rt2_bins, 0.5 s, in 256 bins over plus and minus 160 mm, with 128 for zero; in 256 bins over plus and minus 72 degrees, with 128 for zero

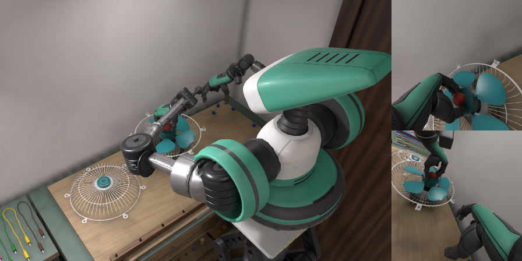R 527 -242 233, 0 1 -100, 77 64 1, 76, tips 15 1 124, 24 92 125, 6 92 125, -10 40 66, -21 39 60. L 543 0 201, -1 1 -100, -97 -24 1, 28, tips 15 -24 124, 24 -67 126, 7 -68 125, -10 -41 66, -21 -39 60. Base. Camera -349 637 1159, 56 -49 -67, -64 -77 4

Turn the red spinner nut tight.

0 128 128 128 128 128 128 51 128 128 128 128 128 128 128 128 128 128 128 128 128 128 128 127 129 128 127 128 35 229 128 120 126 127 132 126 127 132 127 128 128 124 129 127 125 128 128 128
